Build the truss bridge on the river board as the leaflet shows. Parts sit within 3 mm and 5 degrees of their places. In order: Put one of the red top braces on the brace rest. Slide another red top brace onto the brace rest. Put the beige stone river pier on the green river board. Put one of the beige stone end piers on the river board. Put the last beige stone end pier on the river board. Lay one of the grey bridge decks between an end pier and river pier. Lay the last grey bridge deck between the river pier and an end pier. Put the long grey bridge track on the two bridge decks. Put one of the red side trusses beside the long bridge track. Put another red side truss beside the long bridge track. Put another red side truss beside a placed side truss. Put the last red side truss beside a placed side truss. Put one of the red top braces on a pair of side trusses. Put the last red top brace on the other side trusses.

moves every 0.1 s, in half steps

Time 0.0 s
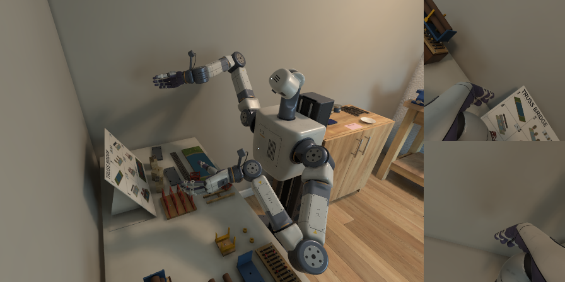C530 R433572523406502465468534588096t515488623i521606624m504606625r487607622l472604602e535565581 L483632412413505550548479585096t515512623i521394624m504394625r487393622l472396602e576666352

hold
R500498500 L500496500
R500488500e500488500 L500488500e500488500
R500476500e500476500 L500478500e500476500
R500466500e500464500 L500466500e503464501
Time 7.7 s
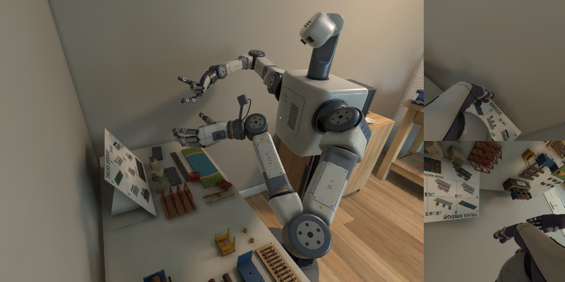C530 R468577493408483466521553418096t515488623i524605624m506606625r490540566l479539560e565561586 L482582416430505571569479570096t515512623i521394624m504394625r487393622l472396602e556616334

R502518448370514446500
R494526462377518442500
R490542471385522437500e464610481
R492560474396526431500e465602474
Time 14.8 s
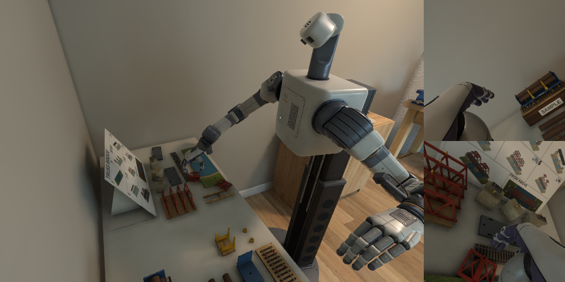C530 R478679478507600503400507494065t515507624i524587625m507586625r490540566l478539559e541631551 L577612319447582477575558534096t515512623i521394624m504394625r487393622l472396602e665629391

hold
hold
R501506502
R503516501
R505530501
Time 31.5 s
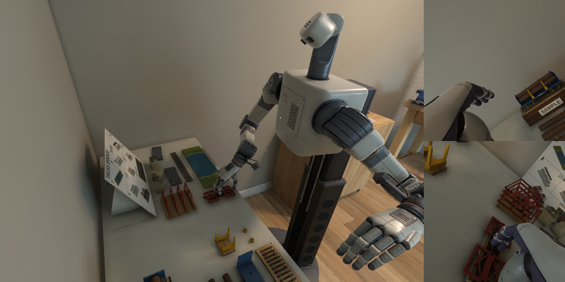C530 R520686450500600498409499459066t515506624i524587625m506587625r490541564l478540558e557645543 L577612319447582477574558534096t515512623i521394624m504394625r487393622l472396602e665629391

R459468521492510502500r500500502
R433468532488516502500
R415470541484522504500l501499501e483472535
R402474547481524504500
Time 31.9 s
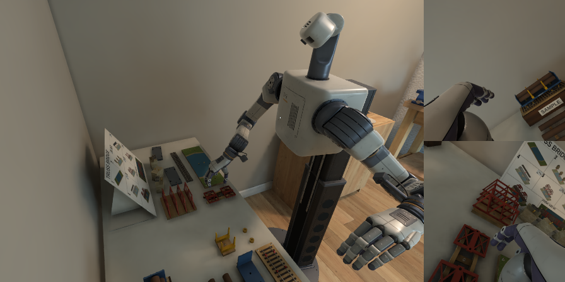C530 R506680456497599489405494471066t515506624i524587625m506587625r490541565l478539560e555641548 L577612319447582477574558534096t515512623i521394624m504394625r487393622l472396602e665629391

R402478549480526505500
R399480549479528503500
R400482550479528503500
R397482550478528501500
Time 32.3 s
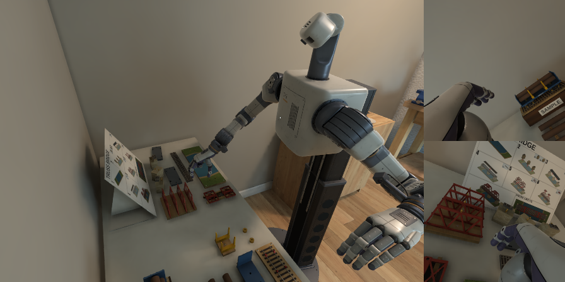C530 R485676466492597476401489491066t515506624i524587625m506587625r490541566l479539560e553636554 L577612319447582477574558534096t515512623i521394624m504394625r487393622l472396602e665629391

R400486550475528501500e486482512
R399486549475528501500
R397486550477528500500
R398488547476528498500
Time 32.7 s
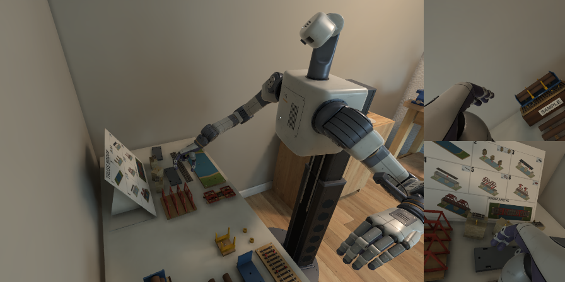C530 R464673475487591462401490512066t515506624i524587625m506587625r490541566l479539560e550634555 L577612319447582477574558534096t515512623i521394624m504394625r487393622l472396602e665629391

R398490547476526498500
R397492545477524497500
R399494544479522496500e462492482
R406498538481520495500e460492479
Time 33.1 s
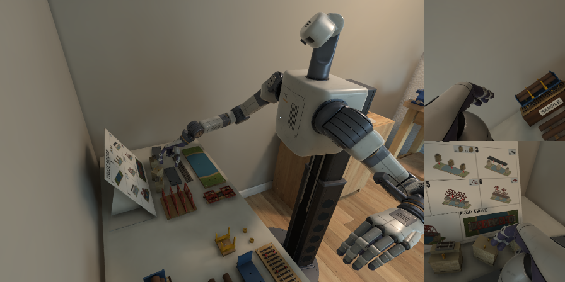C530 R443671484482585450404497529066t515506624i524587625m506587625r490541566l479539560e543633552 L577612319447582477574558534096t515512623i521394624m504394625r487393622l472396602e665629391

R419502528485516497500e464494477
R443508514490510499500
R468510504495506499500
R487508498
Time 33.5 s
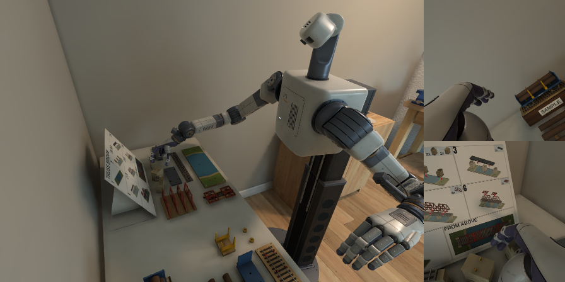C530 R433672486480581445406501535066t515506624i524587625m506587625r490541566l479539560e537632548 L577612319447582477575558534096t515512623i521394624m504394625r487393622l472396602e665629391

R497502499498502501500
R500500500
hold
hold
R499510494t500505500i500494500m500495500
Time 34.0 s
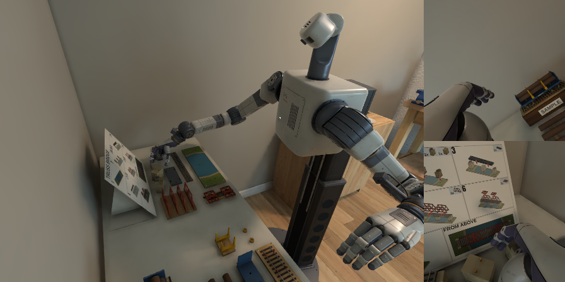C530 R433673486480581445406500535066t515506624i524587625m506587625r490541566l479539560e537632547 L577612319447582477574558534096t515512623i521394624m504394625r487393622l472396602e665629391

R495520487502500499500
R492536477502502499500i500494500m500495500
R490542474t500504500i500495500m500495500
R491538475t500504500i500495500m500495500
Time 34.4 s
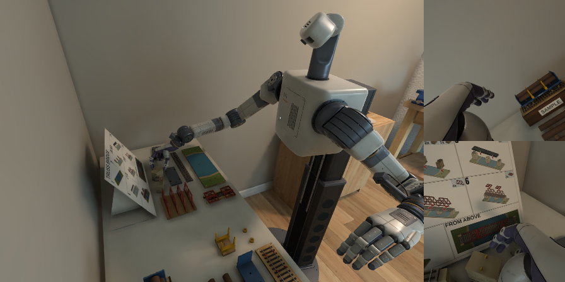C530 R431679482480581446407501536055t515511624i524581625m506582625r490541566l479539560e536635542 L577612319447582477574558534096t515512623i521394624m504394625r487393622l472396602e665629391

R493526483t500504500i500495500m500495500
Rt500504500i500495500m500495500
R501506497t500504500i500495500m500495500
Rt500504500i500495500m500495500
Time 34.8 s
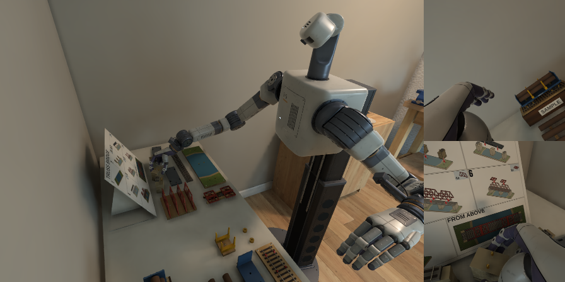C530 R430682480479582446407500536044t515516624i524574625m506575625r490541566l479539560e536636539 L577612319447582477574558534096t515512623i521394624m504394625r487393622l472396602e665629391

Rt500504500i500496500m500495500
Rt500504500i500496500m500495500
Rt500504500i500496500m500495500
Rt500505500i500496500m500495500
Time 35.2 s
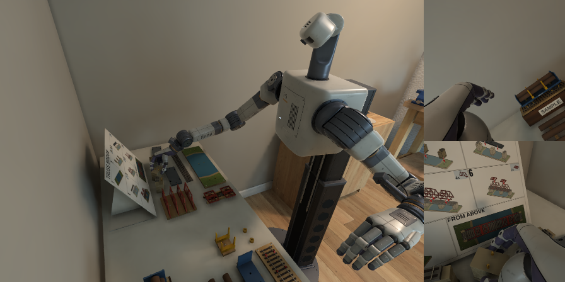C530 R431682480479582446407500536034t515520624i524569625m506570625r490541566l479539560e536636539 L577612319447582477574558534096t515512623i521394624m504394625r487393622l472396602e665629391

Rt500505500i500495500m500495500
Rt500501500i499500500m500499500
Rt501509498i499497499m500497498r500500499l500500499
Rt501517496i499493498m500493497r500500497l500500497
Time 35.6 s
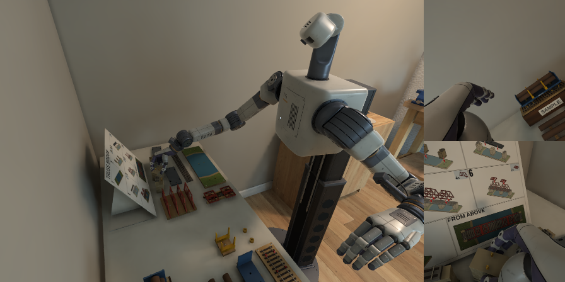C530 R431682480479582446407500536031t515522624i523568625m506568625r490541565l479539559e536636539 L577612319447582477574558534096t515512623i521394624m504394625r487393622l472396602e665629391

Rt502522494i499490497m500490496l501500497
Rr500500497
Rt502521494i499489497m499489496r500500497l501501497
hold
R500492500r500500497
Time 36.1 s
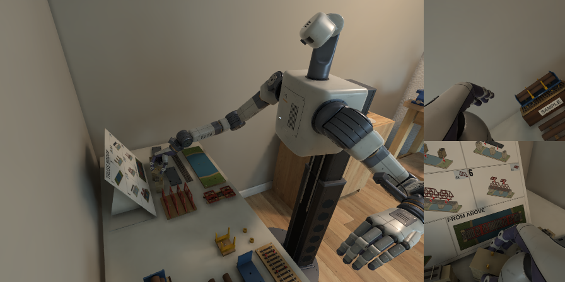C530 R431682480479582446407500536029t515524624i524567625m506567625r490541561l479540555e536636539 L577612319447582477574558534096t515512623i521394624m504394625r487393622l472396602e665629391

R500480500501502502500r500501497l500500498
R513466506502508499500
R538454518503516498500r500501497l500500498
R566452531502526496500
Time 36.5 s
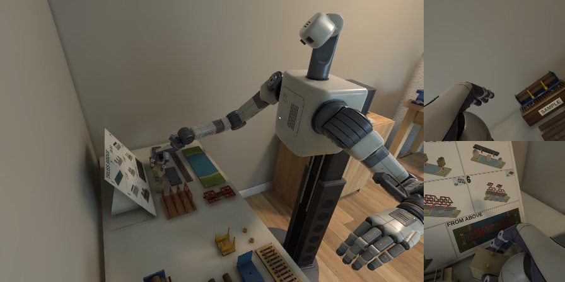C530 R433677482477582448409500541029t515524624i524567625m506567625r490541558l479540553e538637541 L577612319447582477575558534096t515512623i521394624m504394625r487393622l472396602e665629391

R591460542503534498500e568516539
R606474548503538498500r499501499l500501499e579516538
R609486550503540498500e583518533
R608496549501542497500e586518525
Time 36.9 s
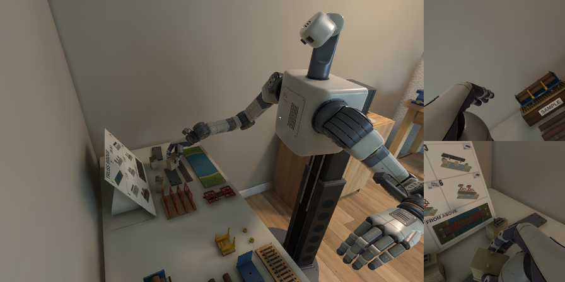C530 R452671491466584457422500562029t515524624i524567625m506567625r490542556l478541552e553640548 L577612319447582477574558534096t515512623i521394624m504394625r487393622l472396602e665629391

R608500549499542498500e587518519
R608502549498542501500r500501499l500501499e592514516
R609508550497540502500e596510514
R603512547497536502500e595502513
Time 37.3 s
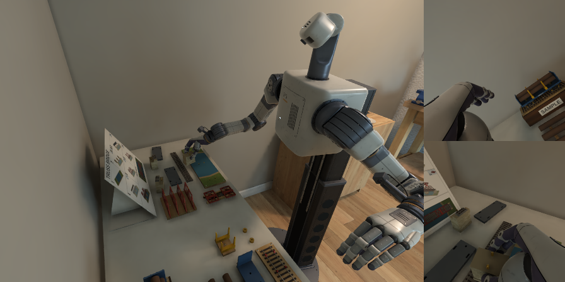C530 R474671501455583467443501582029t515524624i524567625m506567625r490543556l478542551e571643552 L577612319447582477574558534096t515512623i521394624m504394625r487393622l472396602e665629391

R588518542497530502500e584498510
R566522531497522502500e565498504
R540524518498514501500e541500499
R518518508500508500500
